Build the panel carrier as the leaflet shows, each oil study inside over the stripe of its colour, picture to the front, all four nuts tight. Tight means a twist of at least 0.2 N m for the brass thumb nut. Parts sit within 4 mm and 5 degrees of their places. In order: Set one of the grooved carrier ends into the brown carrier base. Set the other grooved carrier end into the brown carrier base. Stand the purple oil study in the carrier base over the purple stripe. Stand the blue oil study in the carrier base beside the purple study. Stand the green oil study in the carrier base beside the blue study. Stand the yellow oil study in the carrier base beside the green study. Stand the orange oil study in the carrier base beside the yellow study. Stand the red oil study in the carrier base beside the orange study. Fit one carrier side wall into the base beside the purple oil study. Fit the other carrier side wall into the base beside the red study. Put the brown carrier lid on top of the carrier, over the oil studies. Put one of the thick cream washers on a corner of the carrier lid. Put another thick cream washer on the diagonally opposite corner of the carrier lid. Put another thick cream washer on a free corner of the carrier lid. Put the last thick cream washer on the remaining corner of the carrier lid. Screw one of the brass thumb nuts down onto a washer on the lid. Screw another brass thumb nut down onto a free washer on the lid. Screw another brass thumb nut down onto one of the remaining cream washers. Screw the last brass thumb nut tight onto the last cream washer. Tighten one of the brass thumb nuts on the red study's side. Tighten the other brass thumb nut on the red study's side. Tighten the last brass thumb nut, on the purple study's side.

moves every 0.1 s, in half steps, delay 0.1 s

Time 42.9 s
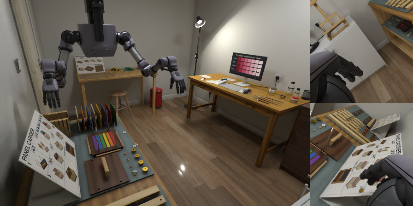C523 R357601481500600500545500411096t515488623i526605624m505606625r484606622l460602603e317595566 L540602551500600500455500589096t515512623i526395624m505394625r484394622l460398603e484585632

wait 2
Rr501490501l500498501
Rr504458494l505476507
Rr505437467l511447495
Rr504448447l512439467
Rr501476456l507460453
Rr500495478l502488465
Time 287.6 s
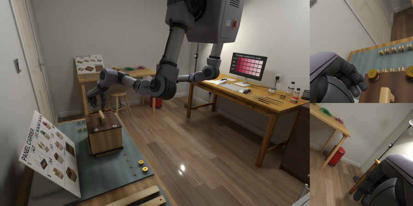C523 R539611618505595532508468594012t515534624i522560625m505561626r489540566l473538560e591561522 L424605471500600500592500461036t515479624i523427626m505428625r489460565l473462559e515554411

L582532438499466498500
L581530439499466498500
L581530439500466500500
L580532437500466500500
L579532440500466500500
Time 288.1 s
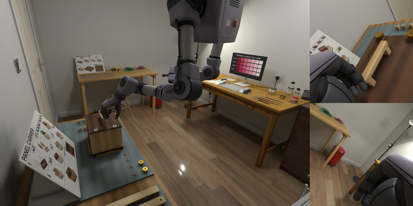C523 R539611618505595532508468594012t515534624i522560625m505561626r489540566l473538560e591561522 L444612456500600500599500490036t515479624i523427626m505428625r489460566l473462559e533551403

L579534440500466500500
L575542442499464498500
L572550444499464498500
L569560450500464500500
L562566454500464500500
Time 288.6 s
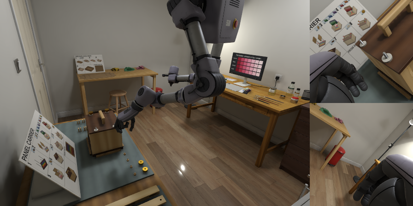C523 R539611618505595532508468594012t515534624i522560625m505561626r489540566l473538560e591561522 L466623439500600500597500524036t515479624i523427626m505428625r489460566l473462559e552545400

L553576459500464500500
L548584462500464500500
L541588470500464500500
L532588475500468500500
L521572484500476500500
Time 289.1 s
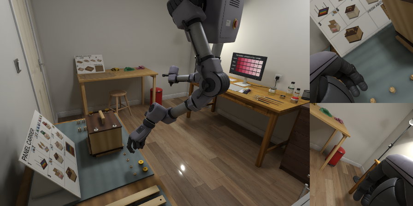C523 R539611618505595532508468594012t515534624i522560625m505561626r489540566l473538560e591561522 L481647427500600500582500557036t515479624i523427626m505428625r489460566l473462559e555549410

L513550490500482500500
L506526494499490498500
L502510499
hold
hold
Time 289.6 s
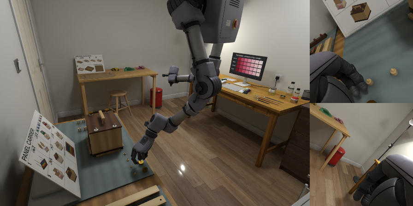C523 R539611618505595532508468594012t515534624i522560625m505561626r489540566l473538560e591561522 L483656425500600500575500566036t515479624i523427626m505428625r489460566l473462559e553552414

L501510502
L501522502
L502524503
L502522503
L501514502
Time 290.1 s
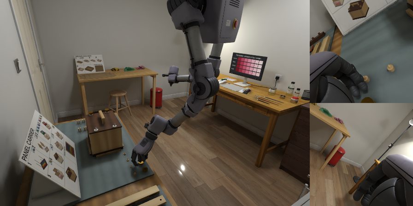C523 R539611618505595532508468594012t515534624i522560625m505561626r489540566l473538560e591561522 L484660426500600500575500566036t515479624i523427626m505428625r489460566l473462559e551553416

hold
hold
Lt500499500i500503499m500501500
Lt500496500i499506499m500504500
Li499505500
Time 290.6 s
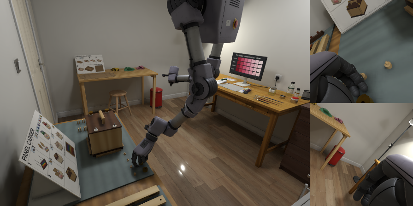C523 R539611618505595532508468594012t515534624i522560625m505561626r489540566l473538560e591561522 L484662426500600500575500566035t515478624i523428625m505428625r489460566l473462559e550554417

Lt500496500i500504500m500504500
Lt500496500i500504500m500504500
Li500505500m500504500
Lt500496500m500504500
Lt500496500i500504500m500504500
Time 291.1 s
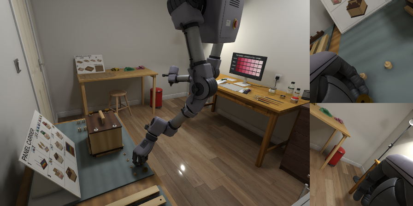C523 R539611618505595532508468594012t515534624i522560625m505561626r489540566l473538560e591561522 L484662426500600500575500566023t515473624i522436625m505435625r489460566l473462559e550554417

Lt500501500i500499500m500505500
Lt500497499i500502499m500501499
Lt501491498i500504499m500503499r500500498l500500499
Lt501486497i499506499m500503498r500500497l500500497
Lt501490498i500504499
L500496500t500490497i500506498m500505498r500500497
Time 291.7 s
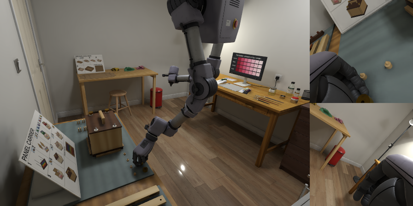C523 R539611618505595532508468594012t515534624i522560625m505561626r489540566l473538560e591561522 L484662426500600500575500566020t515471624i522437625m505436625r489460564l473462558e550554417

L498490501500498500500r500500497l500500498
L492472507500496500500l500500498
L479454516501492502500t501489498r500500497l500500498
L463440528500484500500m500506498l500499498
L450430537500478500500t502488497r500499497l500499498
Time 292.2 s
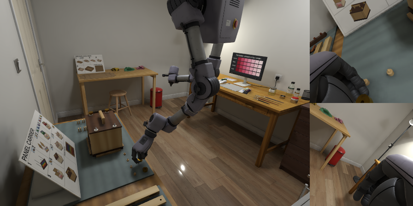C523 R539611618505595532508468594012t515534624i522560625m505561626r489540566l473538560e591561522 L482656428500600500573500568019t515471624i522438625m505436625r489460560l473462554e552553415

L442426544500476500500t502487496i499507498m500507497l500499498
L440424545500476500500t502486496r500499498l500499498
L440424545500476500500r500499499
L442426544499476498500r500499499l500499499
L440424545499474498500
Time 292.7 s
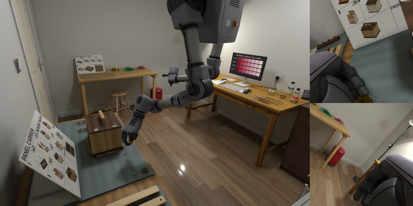C523 R539611618505595532508468594012t515534624i522560625m505561626r489540566l473538560e591561522 L465634440500600501554500584019t515471624i522438625m505437625r488459557l472461551e544557423

L442424544498474501500
L442426544498476501500
L444430543500476500500
L452442533500480500500
L465460524499486498500
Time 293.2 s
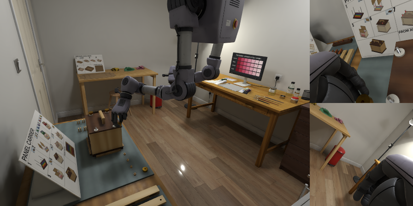C523 R539611618505595532508468594012t515534624i522560625m505561626r489540566l473538560e591561522 L451615451500600500535500594019t515471624i522438625m505437625r488458556l472460551e530561432

L477490517499488498500
L483514511500490500500
L492520507
L497516502500498500500
L500512500
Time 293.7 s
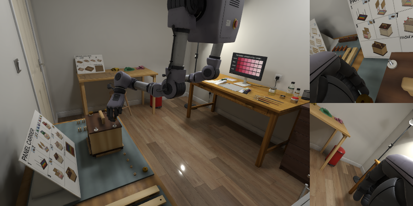C523 R539611618505595532508468594012t515534624i522560625m505561626r489540566l473538560e591561522 L445613456500600500525500597019t515471624i522438625m505437625r488458556l472460551e522562438

L500506500
hold
L500502500
hold
L500500500
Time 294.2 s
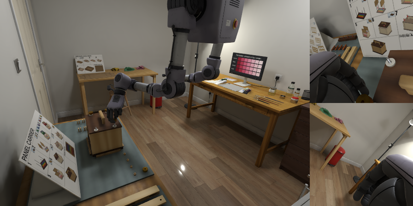C523 R539611618505595532508468594012t515534624i522560625m505561626r489540566l473538560e591561522 L445615456500600500525500597019t515471624i522438625m505437625r488458556l472460551e522562439

hold
L500502500501500502500
L502508499502500503500
L502510499
L500508500
L498508501
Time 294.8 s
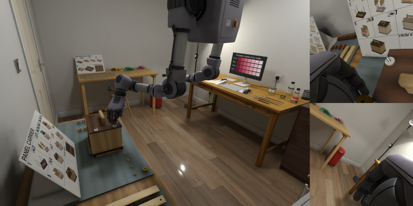C523 R539611618505595532508468594012t515534624i522560625m505561626r489540566l473538560e591561522 L445616455499600501525499597019t515471624i522438625m505437625r488458556l472460551e523562438

L500508500
L500508500
L500510500499500498500
L500510500
L498508501
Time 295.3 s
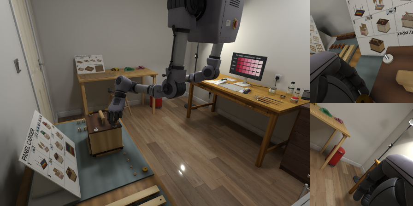C523 R539611618505595532508468594012t515534624i522560625m505561626r489540566l473538560e591561522 L445619456500600501525499597019t515471624i522438625m505437625r488458556l472460551e522562439

Lt500486496m500506498r500499499
hold
hold
L500500500498516501500
L500500500498534501500
L502500499500556500500
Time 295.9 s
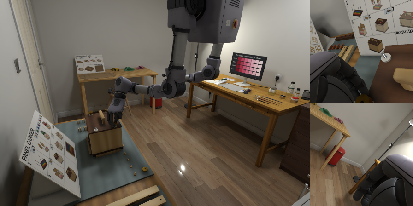C523 R539611618505595532508468594012t515534624i522560625m505561626r489540566l473538560e591561522 L445620456499600500529500596018t514471624i522438625m505437625r488457555l472460551e523562439

L502502499500572500500
L502500499500576500500
L502500499500566500500t501490497i500505498m500505498
L499502498500538500500t500497499i500502499m500502499
L498502497500514500500t499500500i500499500m500499500
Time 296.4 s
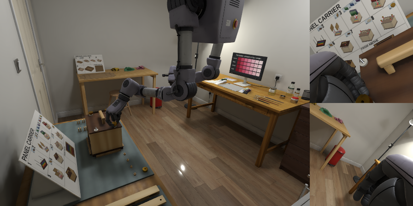C523 R539611618505595532508468594012t515534624i522560625m505561626r489540566l473538560e591561522 L445620456500600500581500559019t515471624i522438625m505437625r488457555l472460551e534560426

L497502495t499500500
L496502493t499500500i500498500m500498500
L492502490m500498500
L490502487t500501499i500497500m500496500
L494502481t500500499i500496500m500496500
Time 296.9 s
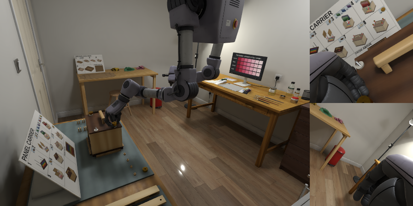C523 R539610618505595532508468594012t515534624i522560625m505561626r489540566l473538560e591561522 L444620455500600500582500557027t515478625i522436625m505435625r488457555l472460551e533559424

L502502474
L498502471t499494499
L486500476t499492499
L480498484t500491498
L476498493t501490498
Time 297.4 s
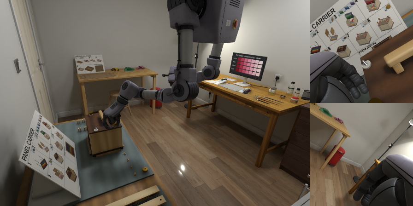C523 R539611618505595532508468594012t515534624i522560625m505561626r489540566l473538560e591561522 L443621449500600500582500557035t513482624i522433625m505431625r488457555l472460551e532558419

L473498506t503491499
L472498516t504493499
L477498524t506495500
L489500529t506500501
L502502529t504504502
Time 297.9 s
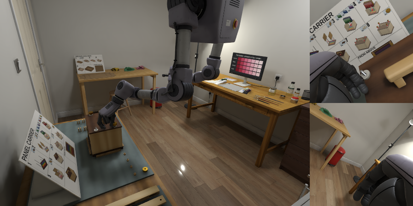C523 R538611618505595532508468594012t515534624i522560625m505561626r489540566l473538560e591561522 L437620450500600499583500556021t513468622i522433625m505431625r488457555l472460551e527559421

L511504524t502507502
L520502516t500508502
L526502506t499509502
L528504496t497511502
L524504486t495510501
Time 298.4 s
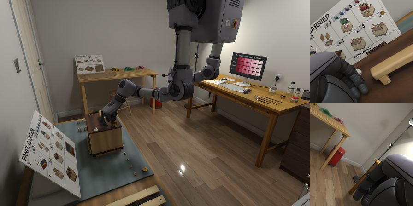C523 R539610618505595532508468594012t515534624i522560625m505561626r489540566l473538560e591561522 L440620456500600500582500557024t520471624i522433625m505431625r488457555l472460551e530560426

L520504475t493508501
L515502469t493504500
L500500470t494498499
L489500476t496495499
L482500485t498494499
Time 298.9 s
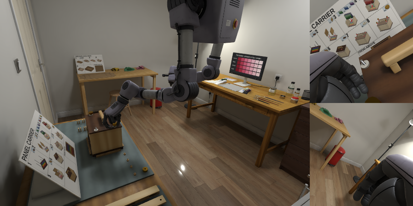C523 R539611618505595532508468594012t515534624i522560625m505561626r489540566l473538560e591561522 L444621451500600500582500557036t513483625i522433625m505431625r488457555l472460551e532558421

L477498492t501493499
L475498505t502494499
L477500515t504494499
L480498525t506495500
L488498532t508497501
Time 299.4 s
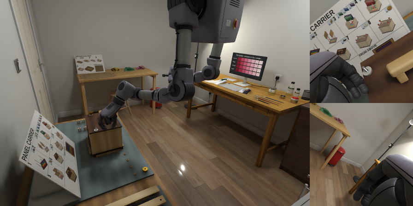C523 R539611618505595532508468594012t515534624i522560625m505561626r489540566l473538560e591561522 L439621449500600499583500557029t507476623i522433625m505431625r488457555l472460551e527558420

L500502532t508502502
L514504524t506506502
L521504518t504509502
L525504509t501511502
L529504498t499511502
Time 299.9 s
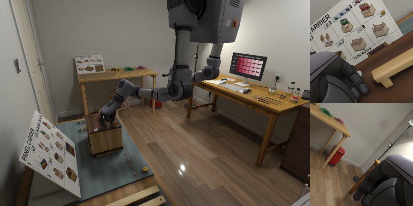C523 R538611618505595532508468594012t515534624i522560625m505561626r489540566l473538560e591561522 L438620455500600500582500557022t519469623i522433625m505431625r488457555l472460551e528560426

L527502487t496510501
L521504477
L514504472
L502500471t494498499
L491500475t494494499
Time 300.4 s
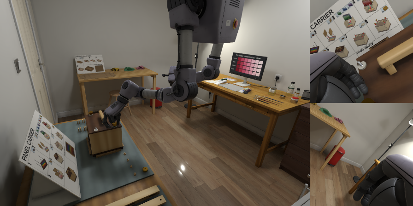C523 R539611618505595532508468594012t515534624i522560625m505561626r489540566l473538560e591561522 L444621452500600500582500557038t518485625i522433625m505431625r488457555l472460551e532559422

L481500483t495492499
L475500491t498490499
L474498503t501489499
L476498514t503491499
L480498525t506492500
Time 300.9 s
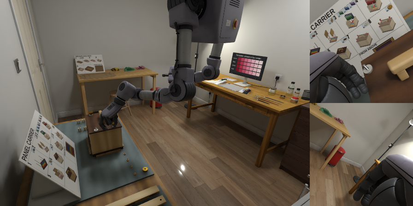C523 R539611618505595532508468594012t515534624i522560625m505561626r489540566l473538560e591561522 L440621448500600499582500557032t508479624i522433625m505431625r488457555l472460551e528558419

L488498532
L501502531t507502501
L514504524t506506501
L520504516t504509502
L525504509t502511502
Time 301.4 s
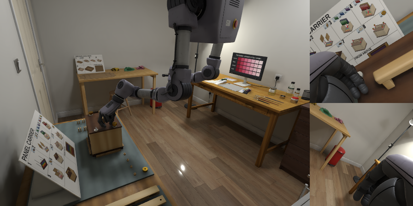C523 R538611618505595532508468594012t515534624i522560625m505561626r489540566l473538560e591561522 L437621455500600500583500556020t516467622i522433625m505431625r488457555l472460551e527560425

L529504498t499512502
L529504486t496511502
L523504476t495509501
L516504471t494505500
L501502472t494499500
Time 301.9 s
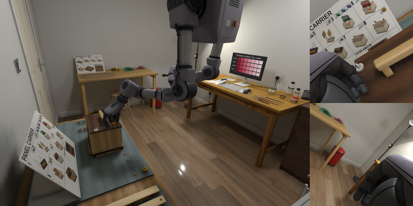C523 R539610619505595532508468594012t515534624i522560625m505561626r489540566l473538560e591561522 L443621454500600500582500557036t520483625i522433625m505431625r488457555l472460551e532559424

L489500476t494495499
L482498485t496493499
L477498492t499490499
L474500503t501490499
L477500515t504492500
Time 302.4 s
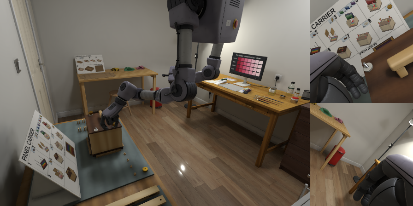C523 R539611618505595532508468594012t515534624i522560625m505561626r489540566l473538560e591561522 L441621448500600500582500557034t510481624i522433625m505431625r488457555l472460551e529558419

L480498525t506493500
L488500532t508496500
L501502531t508502501
L515504526t506506501
L521504518t503508502
